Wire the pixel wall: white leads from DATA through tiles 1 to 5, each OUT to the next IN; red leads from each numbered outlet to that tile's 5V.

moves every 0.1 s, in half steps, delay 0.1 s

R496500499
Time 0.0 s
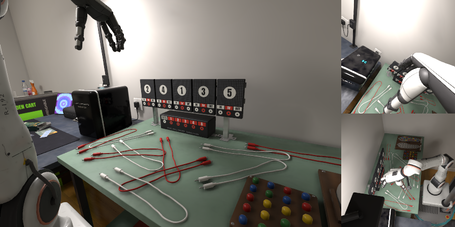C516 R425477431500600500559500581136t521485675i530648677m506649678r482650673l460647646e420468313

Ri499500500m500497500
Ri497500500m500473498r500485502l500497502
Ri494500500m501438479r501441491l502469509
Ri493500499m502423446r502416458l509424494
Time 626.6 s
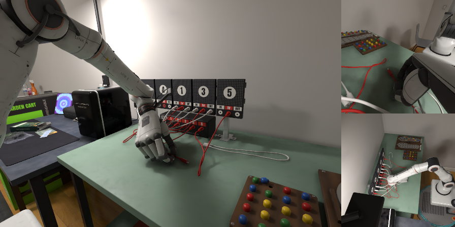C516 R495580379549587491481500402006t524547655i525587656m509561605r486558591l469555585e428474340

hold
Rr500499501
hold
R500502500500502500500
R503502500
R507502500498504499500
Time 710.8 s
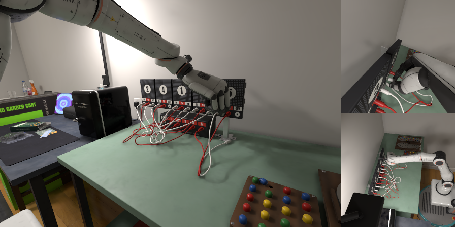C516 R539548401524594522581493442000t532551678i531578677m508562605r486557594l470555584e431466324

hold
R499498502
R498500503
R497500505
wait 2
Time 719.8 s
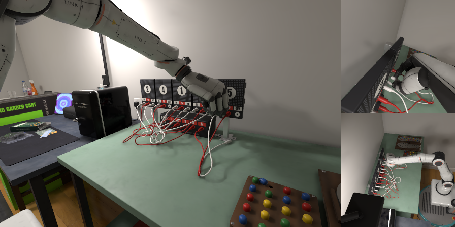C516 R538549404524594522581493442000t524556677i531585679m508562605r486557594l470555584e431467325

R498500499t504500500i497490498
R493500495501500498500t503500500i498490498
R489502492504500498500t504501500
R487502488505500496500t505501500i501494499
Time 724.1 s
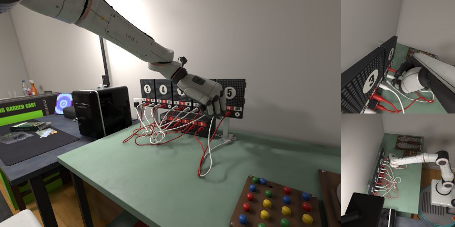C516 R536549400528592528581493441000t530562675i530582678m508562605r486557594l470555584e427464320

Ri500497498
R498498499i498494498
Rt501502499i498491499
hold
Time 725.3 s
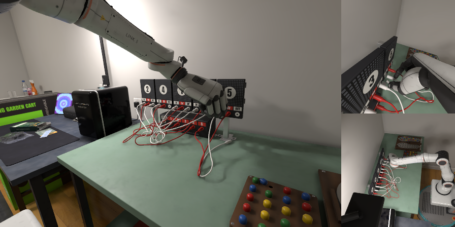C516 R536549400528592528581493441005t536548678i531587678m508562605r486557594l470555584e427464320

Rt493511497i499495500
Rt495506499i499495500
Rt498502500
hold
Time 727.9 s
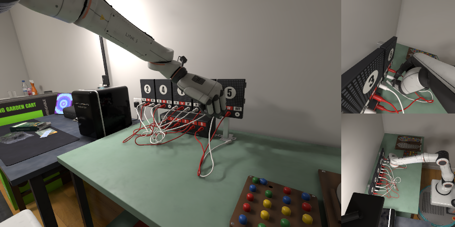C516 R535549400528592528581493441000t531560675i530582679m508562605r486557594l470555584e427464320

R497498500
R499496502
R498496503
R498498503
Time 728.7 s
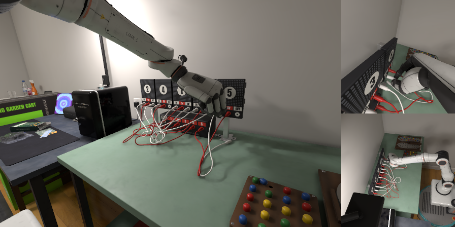C516 R536548401528592528581493441000t530560675i529582679m508562605r486557594l470555584e427464320

hold
Rt502502499i502496498
Rt503504497i501495498
Rt503505497i500494499
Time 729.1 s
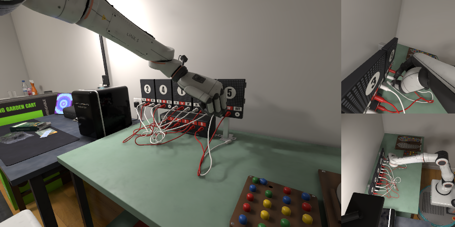C516 R536548401528592527580493441000t530558676i531582678m508562605r486557594l470555584e428464321

hold
hold
R501498508
R503498510
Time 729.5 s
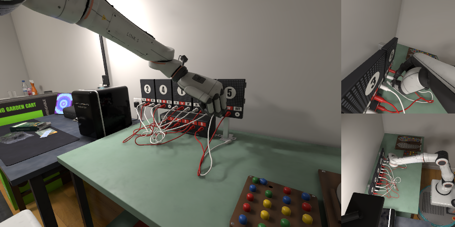C516 R536548401528592527580493441000t531558675i531581678m508562605r486557594l470555584e428464321

R503498512
R503498512t499504500i498500500
R504498515t499506500i497500500
R504498515t500508499i497500500
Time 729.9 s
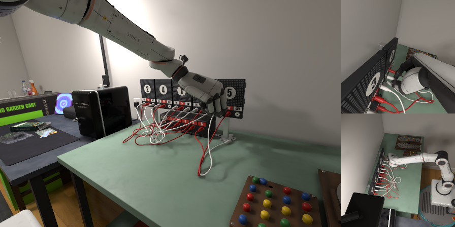C516 R536548401528592527580493441000t530558676i530581678m508562605r486557594l470555584e428465321

Rt504509498i499496499
Rt506510496i501491497
Rt506511495i503488496
hold
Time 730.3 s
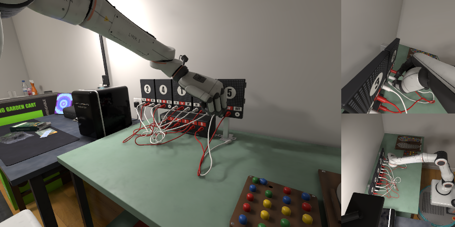C516 R537548403528592527580493441000t525560676i528585679m508562605r486557594l470555584e429465322

Rt506500499
Rt510501499
Rt513502499
R498496503t511507498
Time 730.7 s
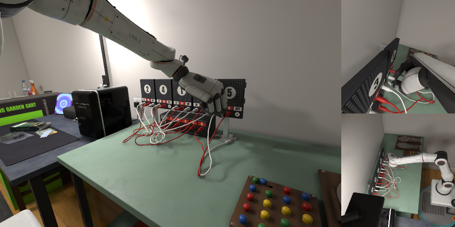C516 R537548402528592527580493441000t527558676i531584679m508562605r486557594l470555584e429465322

R494494498t507511496
R492494494t499515495
R491494491
R491492491
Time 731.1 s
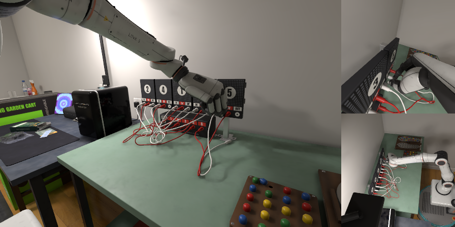C516 R537548402528592527581493441000t537556676i531583679m508562605r486557594l470555584e428465321

hold
Rt489505498
R497496498t483507497
Rt483508497i498491498
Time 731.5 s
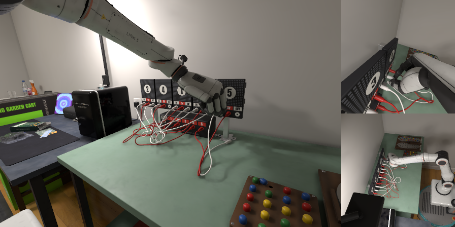C516 R536548401528592528581493441000t534558676i531583679m508562605r486557594l470555584e427464320

Rt490509497i498481493
Rt501509497
Rt504509497
Rt505509497i498484493
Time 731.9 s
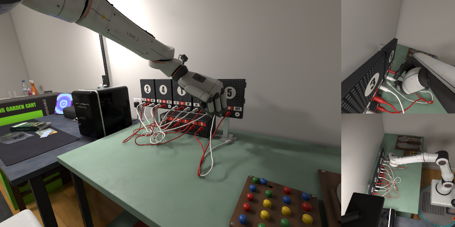C516 R536547401528592528580493441000t519561675i530580678m508562605r486557594l470555584e428464320

Rt505510497
Rt506510497
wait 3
Rt518498501i500485494
Ri500484493
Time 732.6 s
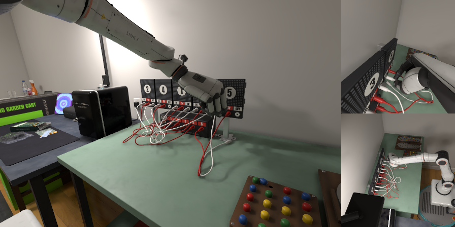C516 R536548401528592527580493441000t520562675i529579678m508562605r486557594l470555584e427464320

Rt519499500
Rt516505497
Rt512511494
Rt509515493
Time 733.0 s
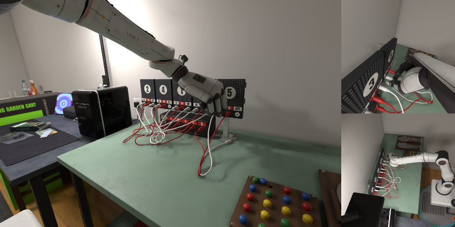C516 R536548400528592527580493441000t534555677i531577677m508562605r486557594l470555584e428464320

hold
hold
hold
R498494506
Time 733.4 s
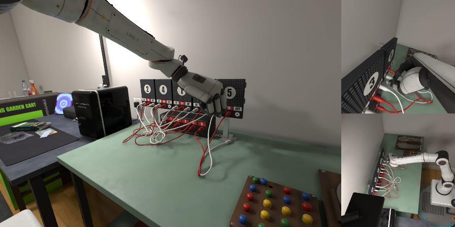C516 R536548400528592527581493441000t538555676i531578677m508562605r486557594l470555584e427464320

R500494507
R500494510
R500494510
hold
Rt493509499
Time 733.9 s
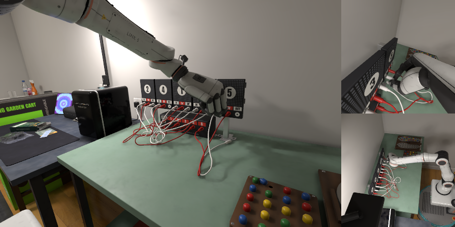C516 R536548401527592527580493441000t538555676i531579677m508562605r486557594l470555584e428464321

Rt490513498
Rt492516497
Rt499519494
Rt502521492
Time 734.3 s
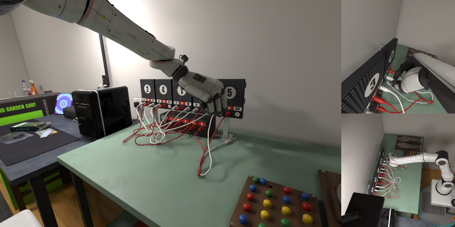C516 R536548401528592527580493441000t530557677i531578677m508562605r486557594l470555584e428464321

Rt503523489
R500494510
R503494510
R505494511t508502498
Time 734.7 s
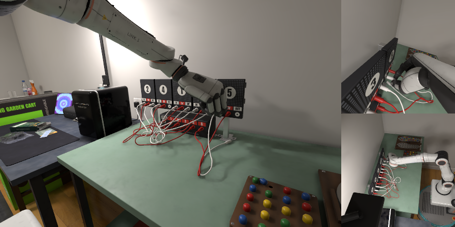C516 R536548401528592527580493440000t530559676i531579677m508562605r486557594l470555584e428464321

R505494513t509504498
R504494515t507507498
R504494518t504513496
Rt502518494
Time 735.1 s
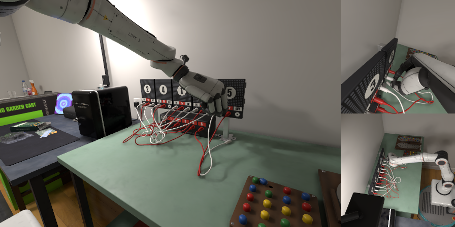C516 R537548401528592527580494440000t531555677i531577676m508562605r486557594l470555584e428465321

Rt503522492
R503494517
hold
hold
R504496515
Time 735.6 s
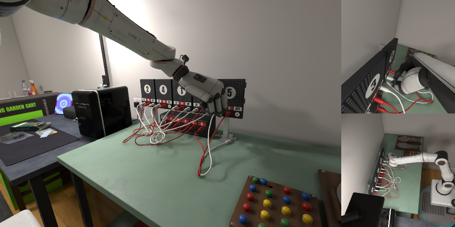C516 R537548401528592527580494440000t529557676i530578677m508562605r486557594l470555584e429465322

hold
R507496515
R507498515
hold
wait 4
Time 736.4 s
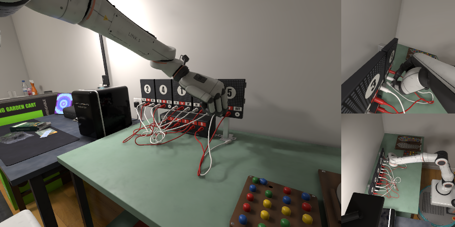C516 R537548401528592527580493440000t529557676i530577677m508562605r486557594l470555584e429465322

R506500516
hold
R506500516
hold
R503498512
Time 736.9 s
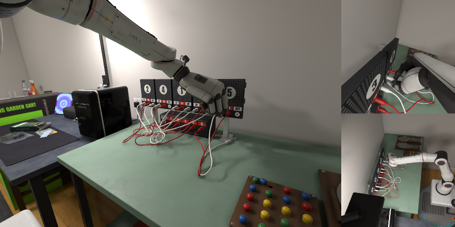C516 R538549402528592527580493440000t529557676i531578677m508562605r486557594l470555584e429465322

hold
hold
R503498512
hold
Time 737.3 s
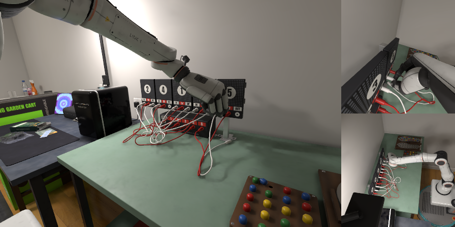C516 R538549402528592527580493441000t529557676i531578677m508562605r486557594l470555584e429465322

R504498515
hold
R504498515
hold
hold
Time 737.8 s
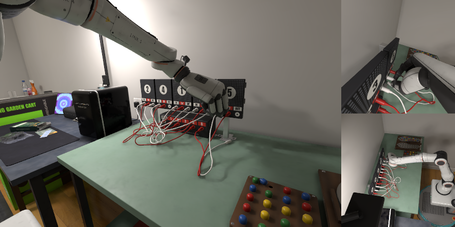C516 R538549402528592527580493440000t529557676i531578677m508562605r486557594l470555584e429465322

R502498511
R500498510
R500498507
R499498504
R496498502
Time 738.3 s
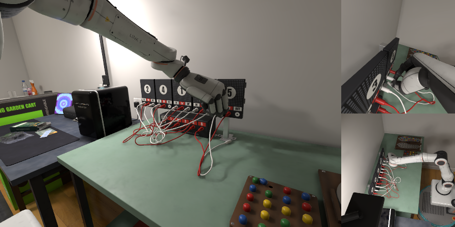C516 R538549402528592527580493441000t529557676i531578677m508562605r486557594l470555584e429465322

R497498500
R497498500
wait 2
Rt503488501i500509500
Rt505482501
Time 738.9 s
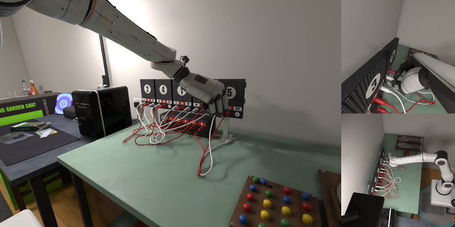C516 R538549401528592528581493441000t531557676i531578677m508562605r486557594l470555584e429465321

Rt507478501i500509500
Rt502490501
Rt496505501i499498501
Rt492512501i499493500
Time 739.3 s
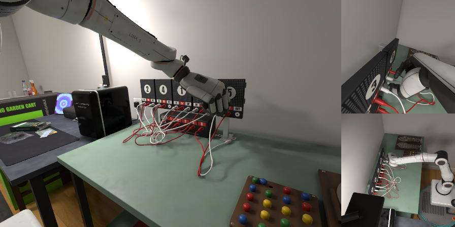C516 R538548401528592528581493441011t535542677i531586676m508562605r486557594l470555584e429465321

Rt491511500i499491500
Rt496507500i500497501
Rt500502500i500502501
Ri500506501
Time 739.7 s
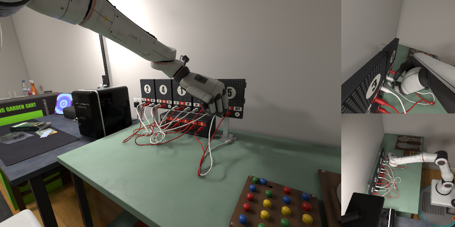C516 R538548402528592528581493441000t527553678i530580677m508562605r486557594l470555584e429465321

Ri500504501
Ri500501500
Ri500498500
R495494497
